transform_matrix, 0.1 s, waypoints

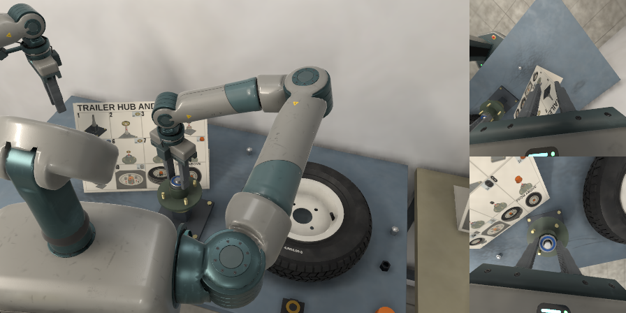R 496 -49 183, 0 0 -100, -57 -82 0, 46. L 637 317 323, -1 0 -100, 74 67 -1, 37. Base. Camera -266 -266 1086, 69 5 -72, 8 -100 1
right matrix: 0.819 -0.574 0.003 0.496 -0.574 -0.819 -0.001 -0.049 0.003 -0.001 -1.000 0.183; gripper: 0.046
left matrix: -0.673 0.740 -0.008 0.637 0.740 0.673 -0.001 0.317 0.005 -0.006 -1.000 0.323; gripper: 0.037
base: 0.000 0.000 0.000

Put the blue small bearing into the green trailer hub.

right matrix: 0.818 -0.575 0.001 0.495 -0.575 -0.818 0.003 -0.048 -0.001 -0.003 -1.000 0.182; gripper: 0.036
left matrix: -0.673 0.740 -0.008 0.637 0.740 0.673 -0.002 0.317 0.004 -0.007 -1.000 0.322
base: 0.000 0.000 0.001
